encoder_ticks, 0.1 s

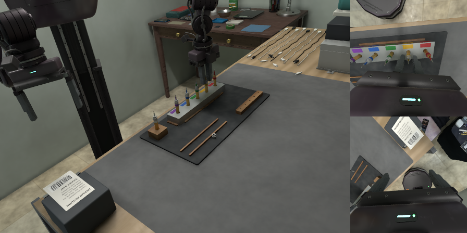R joints 10 -4 -24 113 2 -113 32, 460 -53 220, 16 7 -99, -16 -98 -10, 110. L joints 25 99 -69 117 -47 -11 127, 259 441 87, 0 0 -100, -36 93 0, 21. Torso joints 836. Base. Camera 1133 91 539, -82 20 -54, 31 94 -13
2164,2007,1774,3329,2073,758,2414,110,2337,3176,1263,3383,1512,1923,3491,21,836,0,0,2048

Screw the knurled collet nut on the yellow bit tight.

2164,2006,1774,3329,2073,758,2414,110,2343,3175,1258,3382,1510,1925,3700,10,836,0,0,2048
